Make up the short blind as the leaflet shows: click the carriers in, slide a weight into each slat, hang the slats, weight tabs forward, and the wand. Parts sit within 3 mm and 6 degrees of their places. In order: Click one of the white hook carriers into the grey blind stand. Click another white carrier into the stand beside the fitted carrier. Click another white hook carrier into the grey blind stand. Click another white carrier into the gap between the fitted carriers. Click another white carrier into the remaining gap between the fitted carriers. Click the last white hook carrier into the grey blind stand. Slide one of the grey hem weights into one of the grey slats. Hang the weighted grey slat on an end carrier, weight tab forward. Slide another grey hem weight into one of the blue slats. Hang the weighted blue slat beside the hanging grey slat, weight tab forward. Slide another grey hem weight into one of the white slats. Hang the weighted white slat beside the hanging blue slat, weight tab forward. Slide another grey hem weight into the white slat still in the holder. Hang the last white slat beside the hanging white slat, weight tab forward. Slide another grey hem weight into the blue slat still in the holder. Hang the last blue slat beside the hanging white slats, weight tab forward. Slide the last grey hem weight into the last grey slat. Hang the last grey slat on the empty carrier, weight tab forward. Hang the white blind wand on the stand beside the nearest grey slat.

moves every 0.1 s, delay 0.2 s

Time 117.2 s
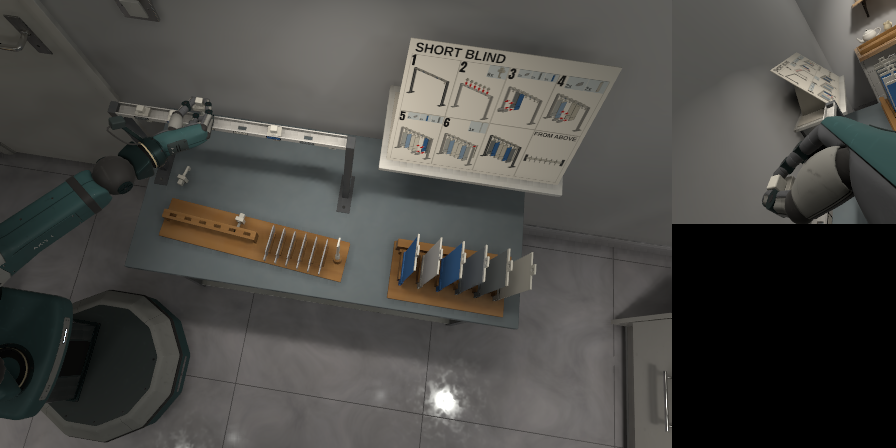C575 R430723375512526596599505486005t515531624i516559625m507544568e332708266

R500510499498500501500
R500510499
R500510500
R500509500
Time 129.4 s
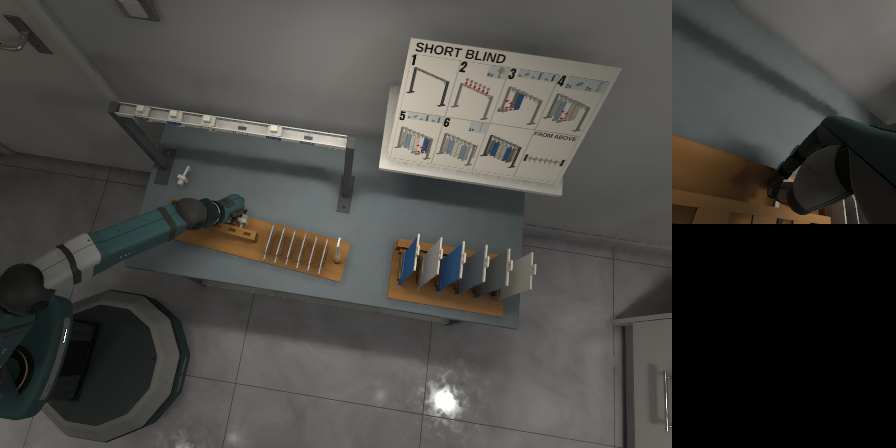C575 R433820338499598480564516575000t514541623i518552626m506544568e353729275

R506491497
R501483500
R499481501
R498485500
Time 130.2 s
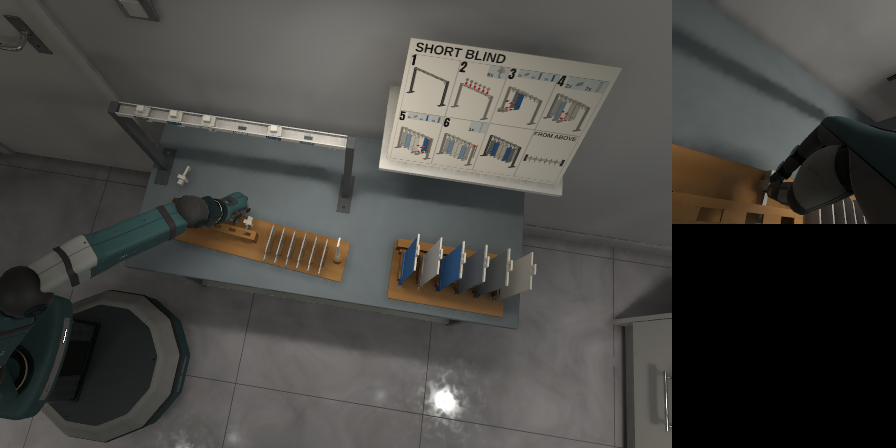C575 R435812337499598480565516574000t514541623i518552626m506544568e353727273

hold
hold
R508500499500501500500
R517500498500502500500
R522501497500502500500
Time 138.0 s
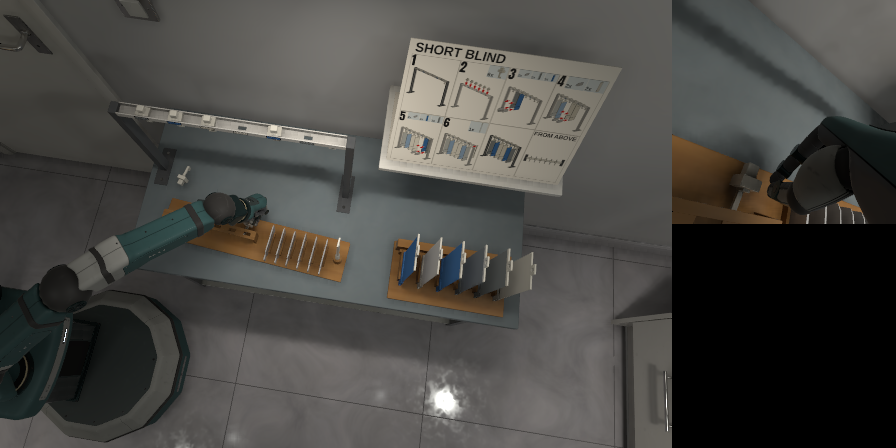C575 R447819336498596471559524577000t514541623i518552625m506544568e363745277

R487499504500498500500
R488500504
R489498504500499500500
R494491502
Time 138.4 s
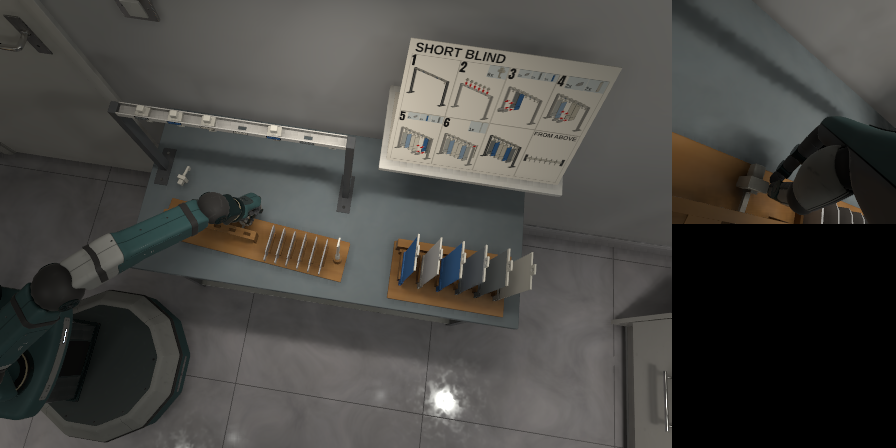C575 R442819338499596471557524578000t514541623i518552625m506544568e359740278

R499483501
R501483500
R501486499
R501491499
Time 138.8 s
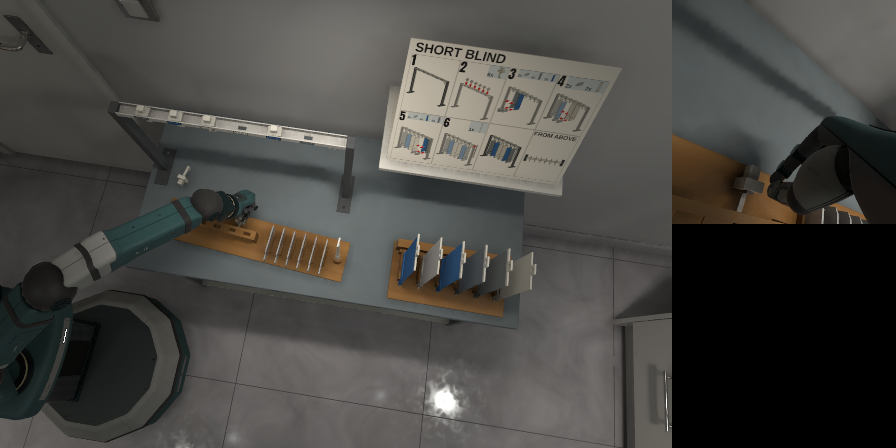C575 R440815339499596471557524579000t514541623i518552625m506544568e358737277

hold
hold
R500500500
R499499500
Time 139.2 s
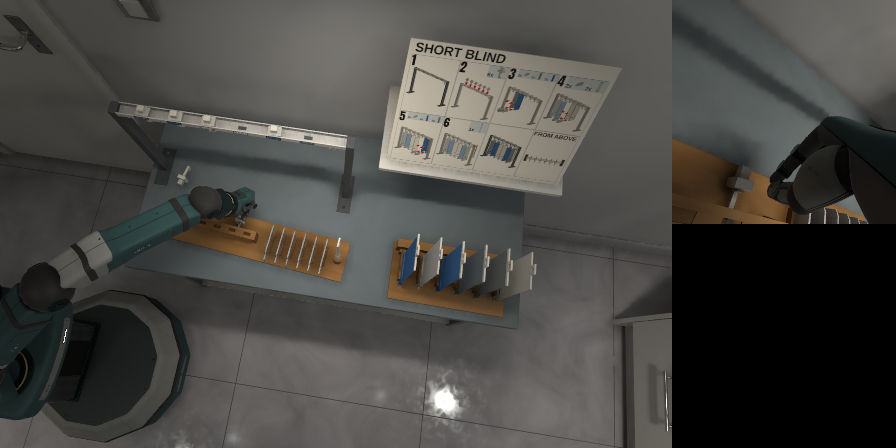C575 R440812339499596471557524579000t514541623i518552625m506544568e358737277

R492500500497497502500
R485500500495494504500
R480500501493492505500
R478499501493491506500i500498499
R481500501494492505500
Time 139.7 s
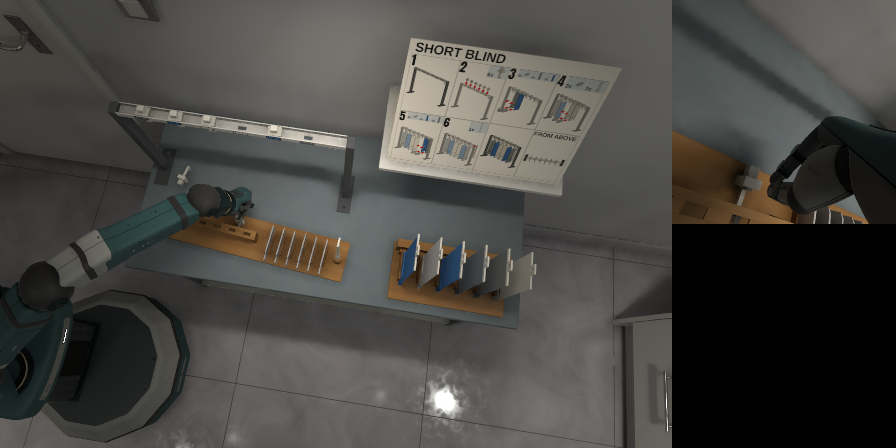C575 R436812338497594466551530581000t514541623i518552625m506544568e357736278

R486500500496495504500
R492500500498498502500
R497500500499499501500
hold
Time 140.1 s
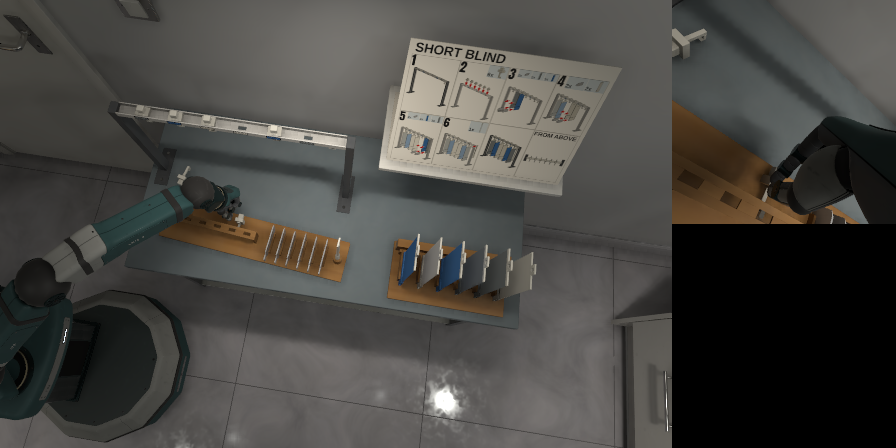C575 R429812338495591459541539582000t514541623i518553625m506544568e355736279

hold
R500508500
R500515500
R500518500
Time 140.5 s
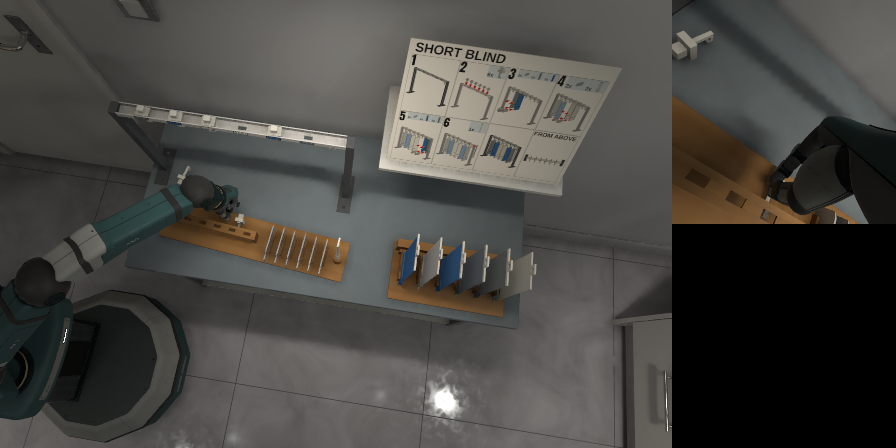C575 R428812338495591458540540582000t514541623i518553625m506544568e355736280

R501515500
R505509498500501500500
R510503497i500497499
R513500497500502500500
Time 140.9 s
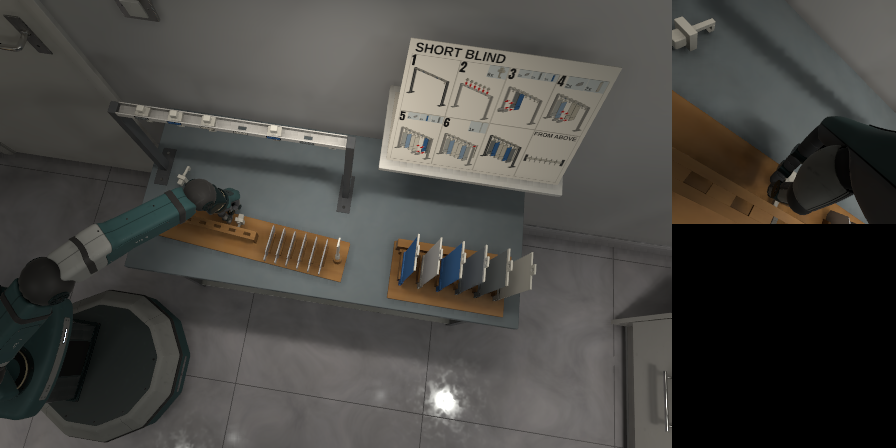C575 R428818338495591458540540582000t514541623i518553625m506544568e356738280

R513500497
R513500497500502500500
R511498497
R506491498
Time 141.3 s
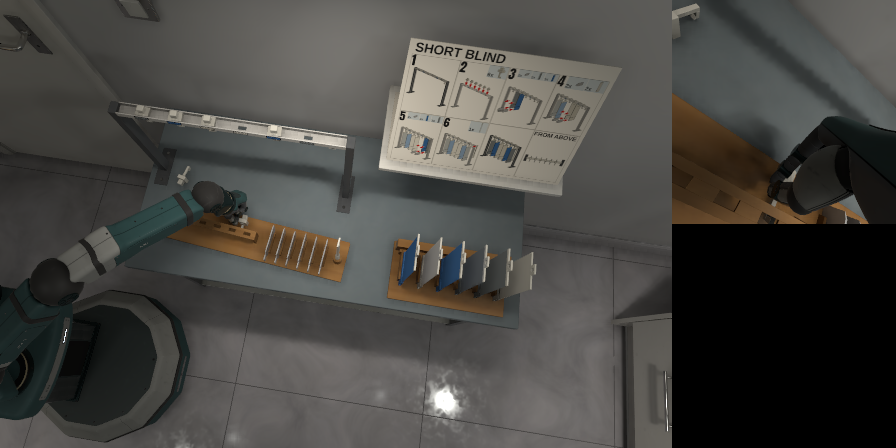C575 R433819337493591458542540581000t514541623i517553625m506544568e359743280

R501484499
R499482500
R498485500
R499491500
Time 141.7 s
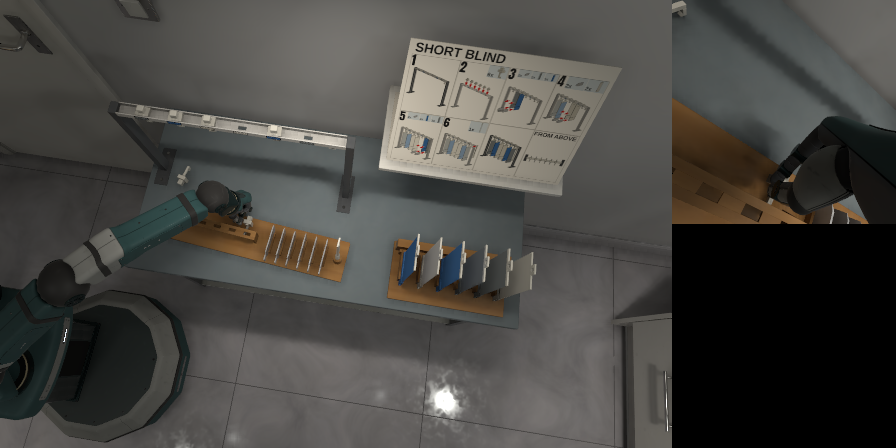C575 R436816337493591458543540581000t514541623i517553625m506544568e360745280

hold
hold
hold
R507500500501501498500
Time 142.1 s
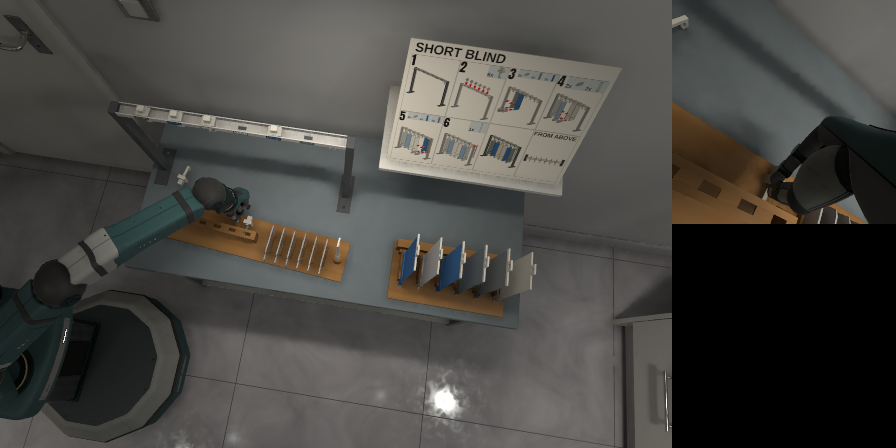C575 R436812337493591458543540581000t514541623i517553625m506544568e360743280

R516500500502501497500
R521500499503502496500
R522500499503502496500
R518499500502502497500
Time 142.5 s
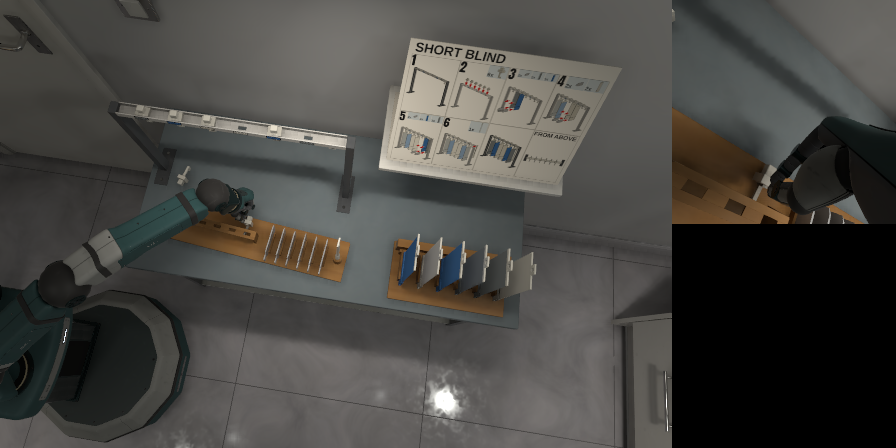C575 R441812337495592461546537581000t514541623i517553625m506544568e362747280

R513500500501501498500
R507500499
hold
hold
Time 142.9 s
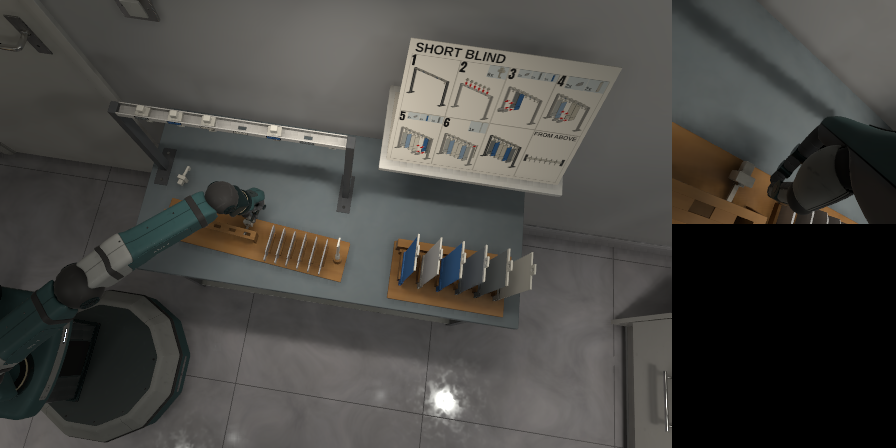C575 R447812337498593463548534581000t514541623i517553625m506544568e365753280

hold
R500507500
R500515500
R500518501
R499516501
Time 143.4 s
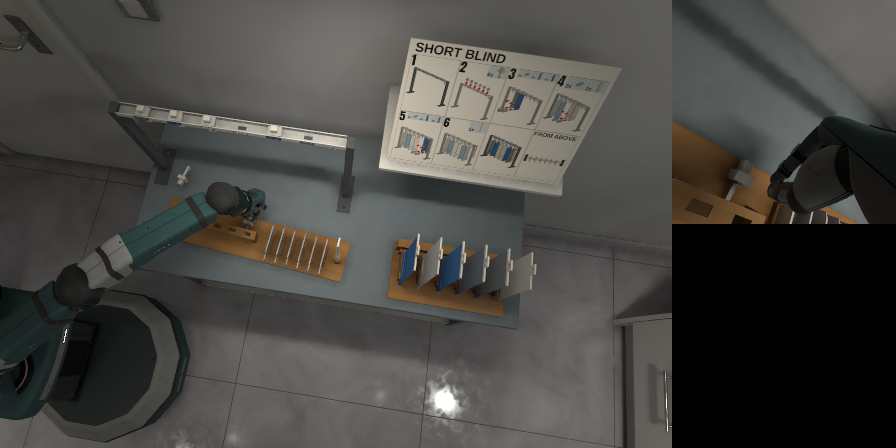C575 R447814337498593463548533581000t514541623i517553625m506544568e365754280

R495509502
R490503502500499500500
R487499503500498499500
R487499504
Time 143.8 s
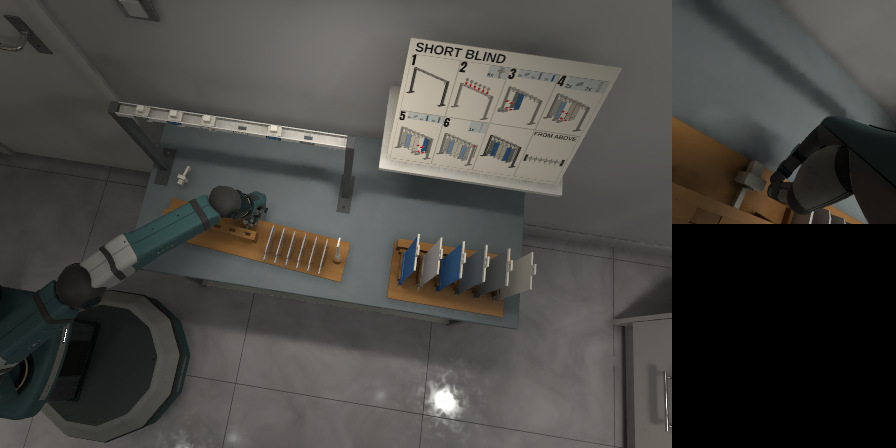C575 R446820338498593463548533581000t514541623i517553625m506544568e364752280

R487500504500498500500
R488499503
R494491502
R499483500
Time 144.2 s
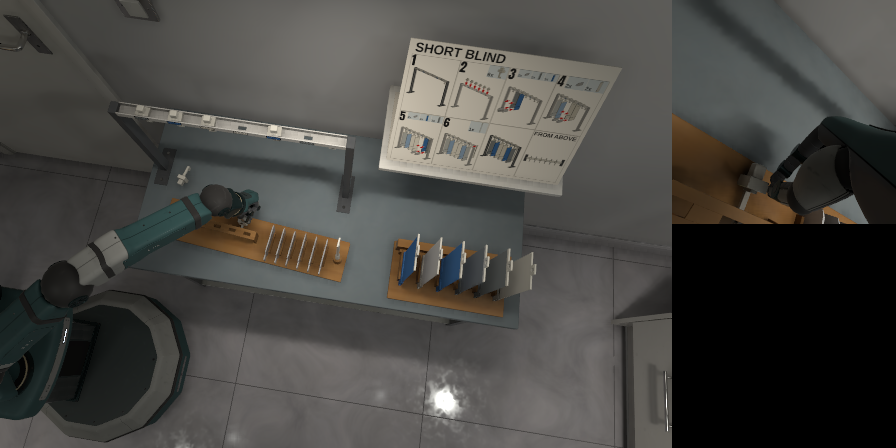C575 R441820339499593463546533582000t514541623i517553625m506544568e361746280

R502482499
R502485499
R501492500
R500497500
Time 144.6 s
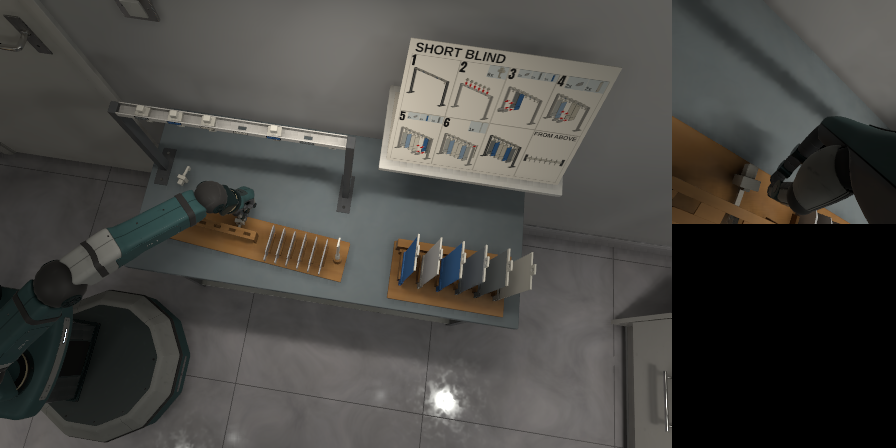C575 R440814339499593463546533583000t514541623i517553625m506544568e360743280

hold
hold
R498501499498494500500
R495501498495488500500
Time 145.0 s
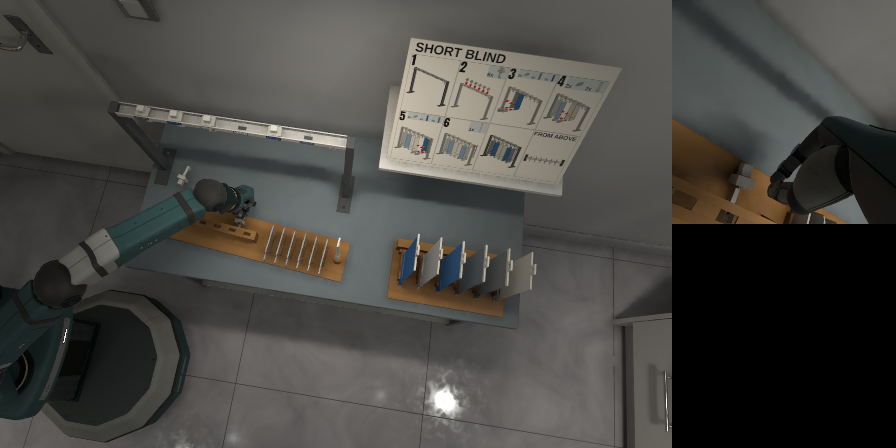C575 R440812339499593463546533583000t514541623i517553625m506544568e360743280

R494501497494486500500
R494501497495485500500
R494502497495485500500
R494503497495485500500
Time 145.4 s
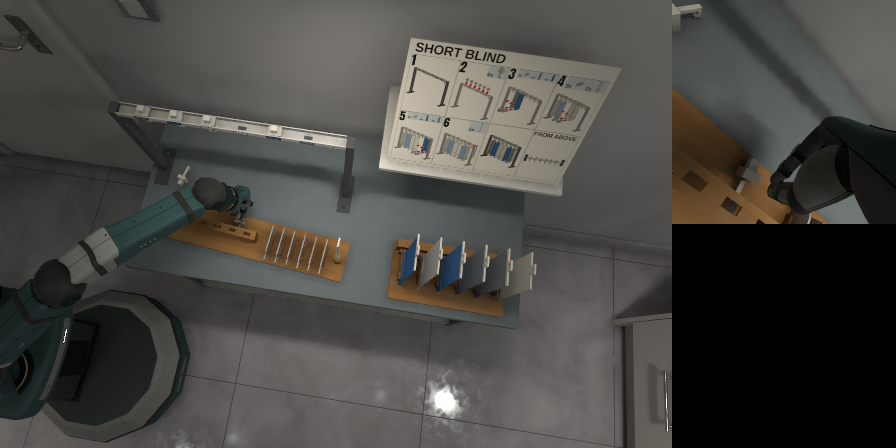C575 R438812338507590457529539587000t514541623i517553625m506544568e359743280

R495507498496489500500
R497511499498494500500
R499510500
R500508500
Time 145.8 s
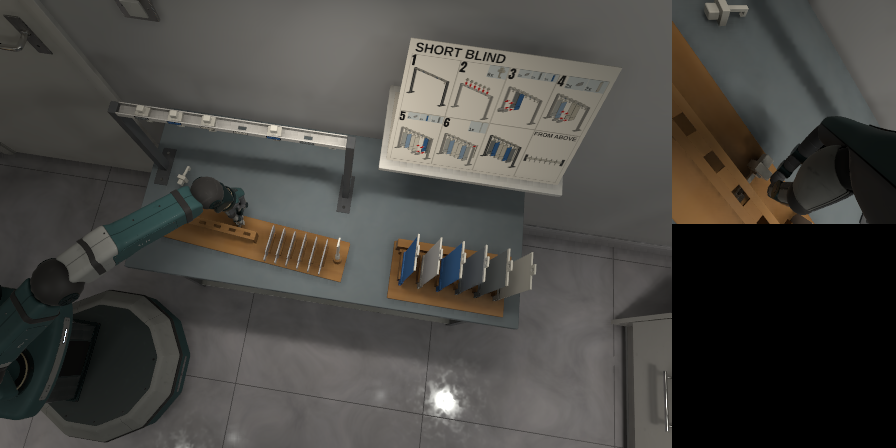C575 R436815337515587454515544589000t514541623i517553625m506544568e359743281

R503504499
R506503499
R509503498500501501500
R509504498
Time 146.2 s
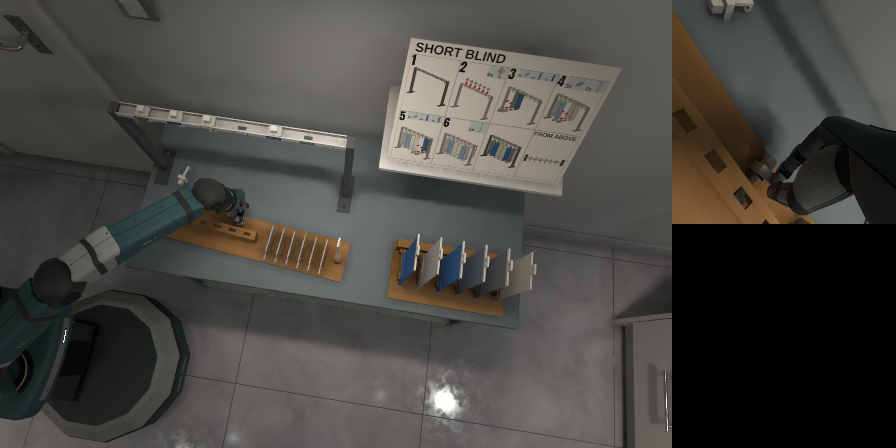C575 R438817337515587454515544589000t514540624i518551625m506544568e360745281

R509504498500501500500
R508505498500501500500t501503499
R508505498i501500500
R507503499500501501500
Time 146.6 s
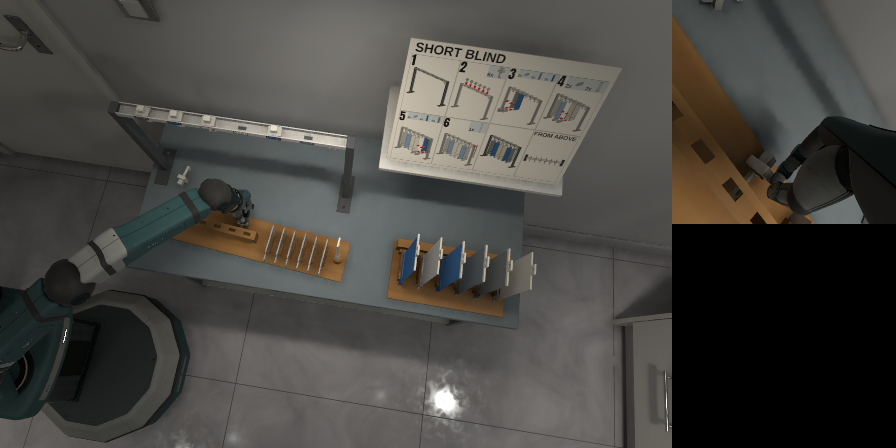C575 R441817336515587454516544588000t514540624i517551625m506544568e362749281

R504494499
R502483499500501500500i500498500
R500478499
R500482500
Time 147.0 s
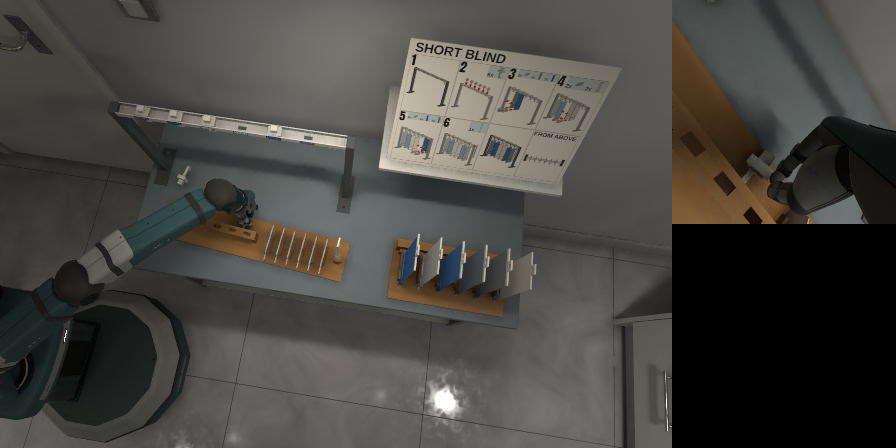C575 R443816336514587453516545588000t514541623i518553625m506544568e364754282

R500490500
Rt500503499
hold
hold
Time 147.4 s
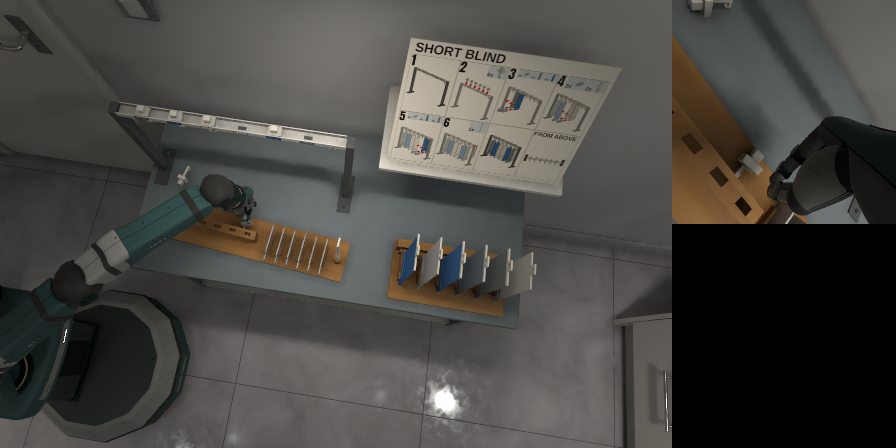C575 R443810336513587453517545588000t514541623i518552626m506544568e364753282

R501499500503507499500t501502499
R501499501506516499500t500497500i500503500m500499502
R501498502511526498500t500492501i499508501m500499505
R501499502515533498500t500490501i499510501m500500505
R500498500518537499500t501490500i498511500
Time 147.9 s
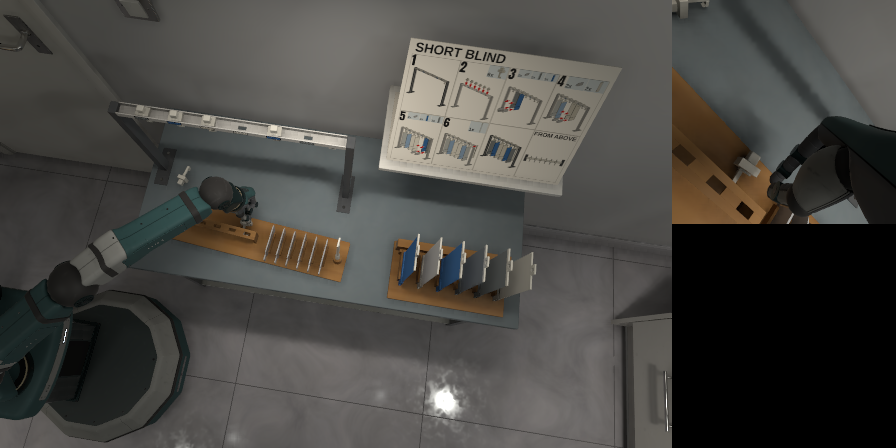C575 R443810337507590457531539587000t514539623i518554626m506543570e363750281

R500499499521540500500i498506499
R498500497523541501500t500493500i498507499m500500501
R496501495524540501500t500494501i499506500
R495501494525537502500t500496501
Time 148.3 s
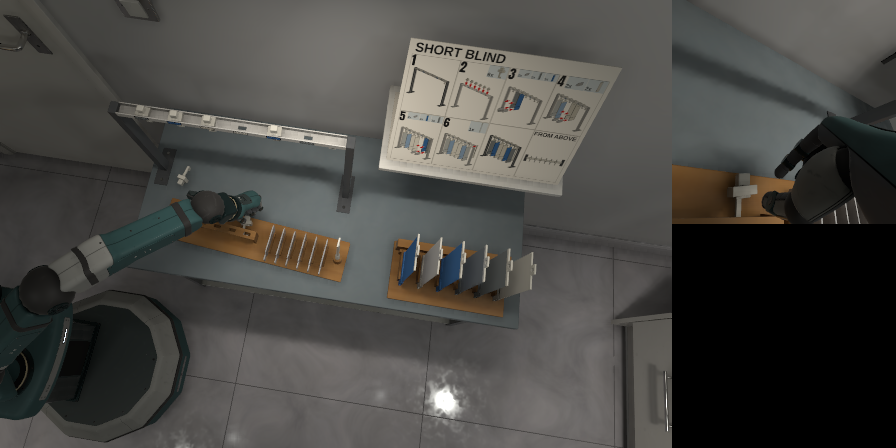C575 R443810338490598485575517563010t515529623i516565626m506544574e358736275

R495502494524533503500
R496502495521527503500
R497502495517521502500
R497502496513516502500
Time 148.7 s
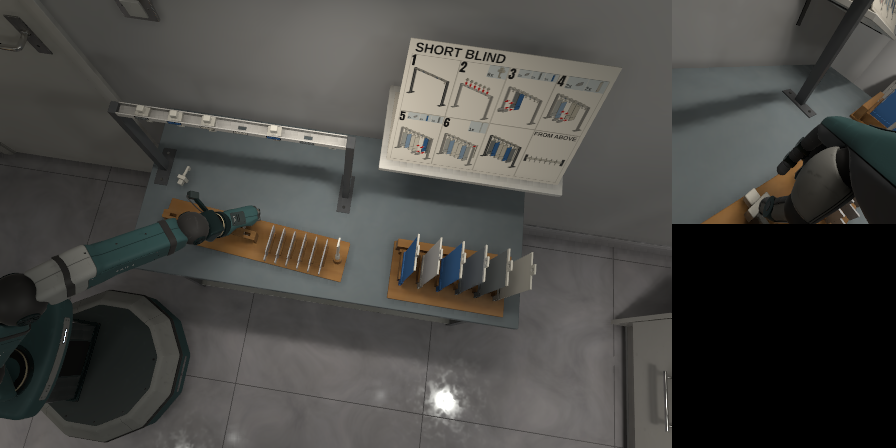C575 R441811337489596526598506521018t515524624i515570626m506544574e352724269

R498501497509511502500t501501500
R499501499505505501500
Rt500501500
R500500500500500500500
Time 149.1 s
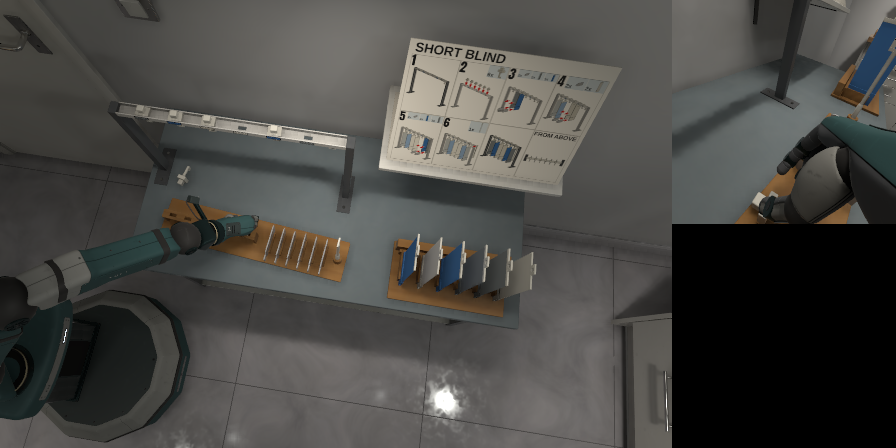C575 R440811336494589545600507500017t515525624i515570626m506544574e350720267

hold
R500501500
R500508502
R500516504
R500521505
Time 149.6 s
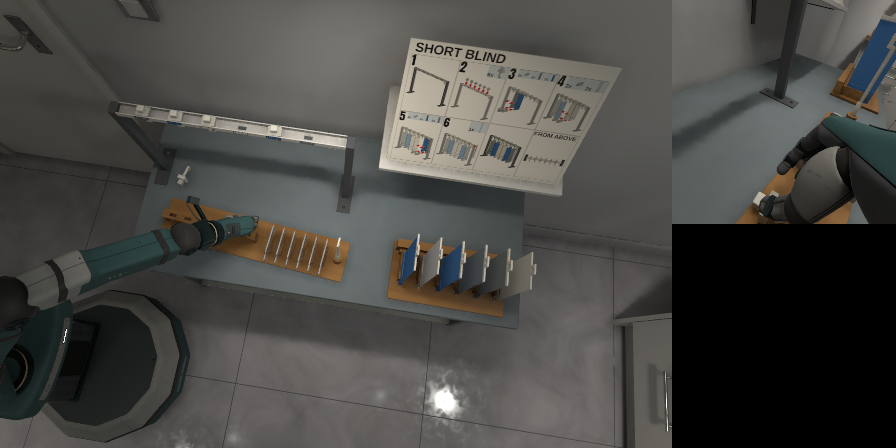C575 R440811336494589545600507500017t515525624i515570626m506544574e350720267

R499520504501500500500
R499516503
R499512503
R499511503
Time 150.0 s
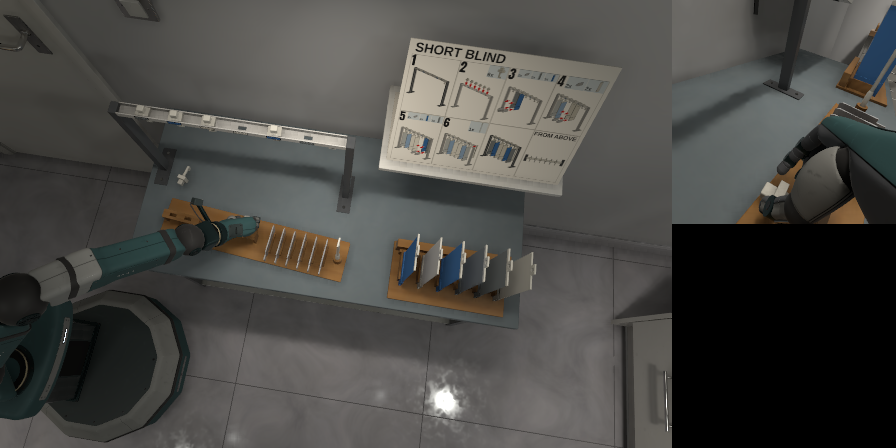C575 R439820339494589546600507501017t515525624i515570626m506544574e353725270

R500510502
R500505501
hold
hold
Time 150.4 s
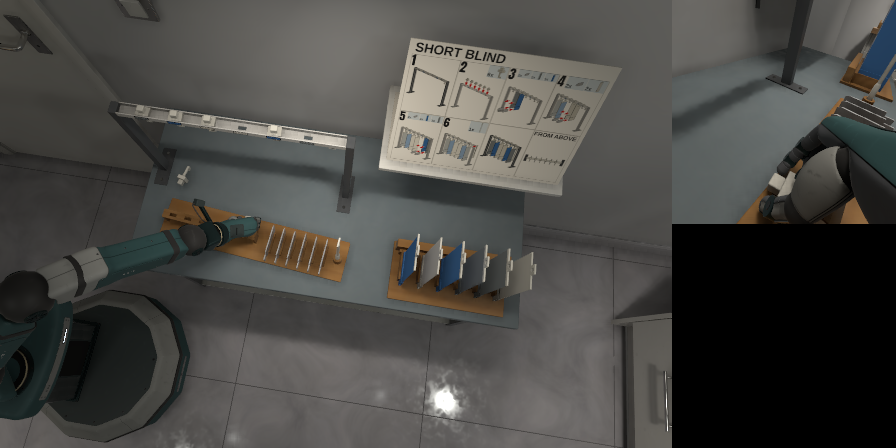C575 R439824339493589546600507501017t515525624i515570626m506544574e354727271

R500500500t500505500i500495500
hold
Rt500505500i500495500
Rt500505500i500494500
Ri500494500
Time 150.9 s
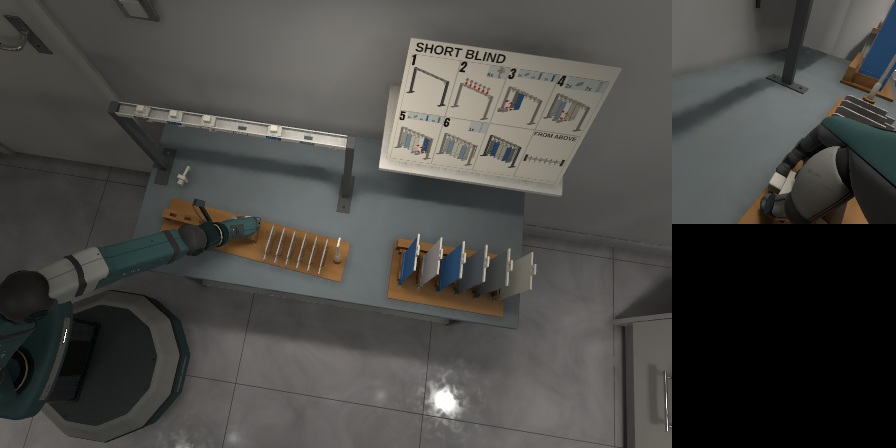C575 R439824340493589546600507501011t515529625i515566626m506544574e354727271

Rt500505500i501494500
Rt500501499i500497499
Rt500505498i501494498m500500499
R500500501t501506498i501493498m500500497
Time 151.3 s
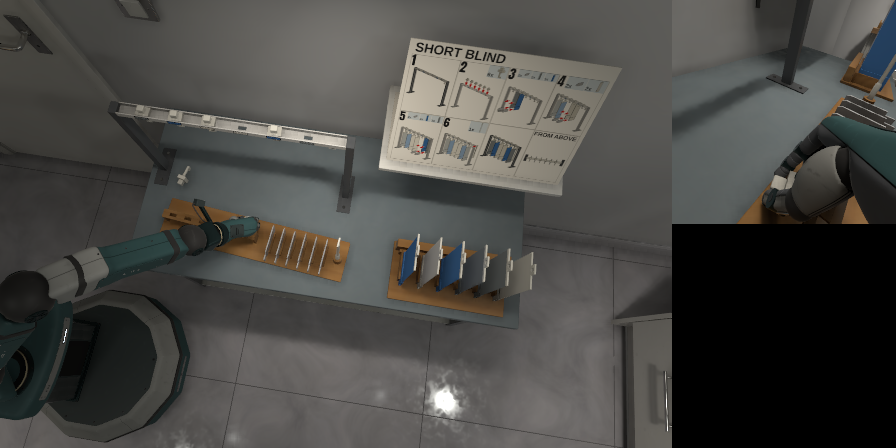C575 R439824339493589546600507501005t515532625i516561627m506544574e354727271

R501498507500499500500
R501496514501499500500t500504499i500496499m500500497
R502491515501499500500m500500497
R502484511m500500497
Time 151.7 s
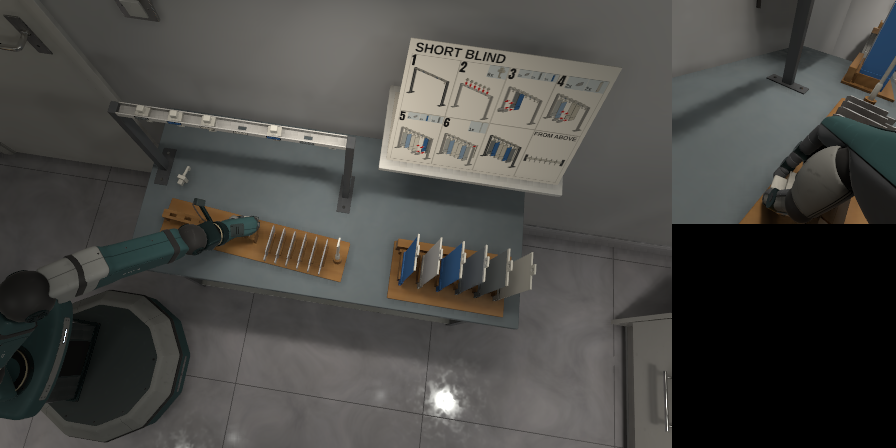C575 R439824341493589546600507501004t515532624i516560626m506544572e354727271

R501474506
R499467502
R499470500
R500478500500500500500
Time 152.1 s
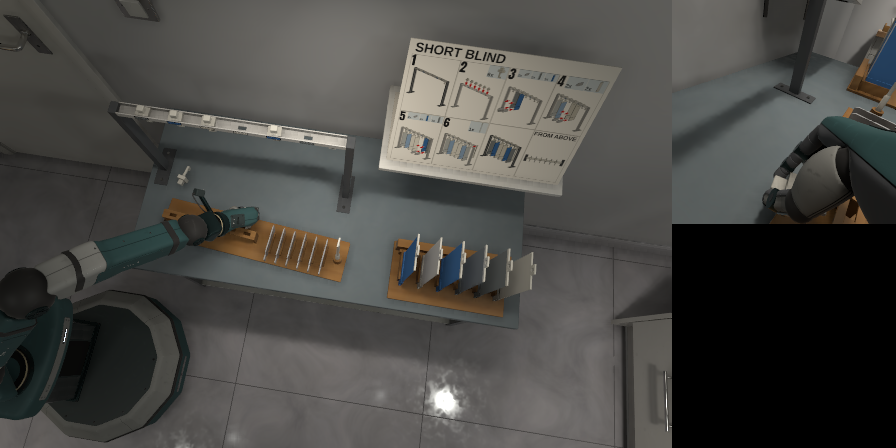C575 R440816346492588547600507502005t515532624i516560626m506544569e352725272

R501489500
R500496500
hold
hold
